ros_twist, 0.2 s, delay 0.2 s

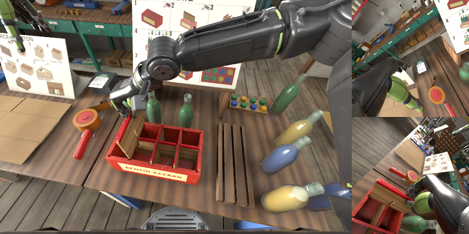R 388 139 247, 4 4 -100, 21 98 5, 0, tips 15 38 124, 24 53 126, 5 54 126, -10 43 56, -22 42 51. L 522 388 415, 0 0 -100, -100 -1 0, 96, tips 15 12 123, 21 -106 124, 4 -106 125, -13 -107 122, -28 -104 102. Base. Head 0 52. Camera 99 3 600, 62 0 -79, 0 -100 0

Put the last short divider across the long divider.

right_twist: {linear: {x: -0.003, y: 0.001, z: -0.014}, angular: {x: 0.00, y: 0.00, z: 0.00}}
right_gripper: {position: 0.000}
right_thumb: {thumb_x: 0.000, thumb_y: 0.000, thumb_z: 0.000}
right_index: {index_x: 0.000, index_y: 0.000, index_z: 0.000}
right_middle: {middle_x: 0.000, middle_y: 0.000, middle_z: 0.000}
right_ring: {ring_x: 0.000, ring_y: 0.000, ring_z: 0.000}
right_little: {little_x: 0.000, little_y: 0.000, little_z: 0.000}
left_twist: {linear: {x: 0.000, y: 0.000, z: 0.000}, angular: {x: 0.00, y: 0.00, z: 0.00}}
left_gripper: {position: 0.096}
left_thumb: {thumb_x: 0.000, thumb_y: 0.000, thumb_z: 0.000}
left_index: {index_x: 0.000, index_y: 0.000, index_z: 0.000}
left_middle: {middle_x: 0.000, middle_y: 0.000, middle_z: 0.000}
left_ring: {ring_x: 0.000, ring_y: 0.000, ring_z: 0.000}
left_little: {little_x: 0.000, little_y: 0.000, little_z: 0.000}
cmd_vel: {linear: {x: 0.000, y: 0.000}, angular: {z: 0.00}}
head: {pan: 0.00, tilt: 0.00}
